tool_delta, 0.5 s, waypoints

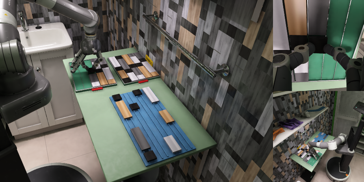R -240 760 1192, -8 100 -3, -94 -8 -34, 17, tips 0 -19 176, 30 105 172, 0 21 178, -30 99 175. Base. Camera 818, 2 62 79, 100 -3 0

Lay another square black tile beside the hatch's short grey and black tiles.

R496500506500499500485t500511495i500503498m500482493r500501499 B500500500
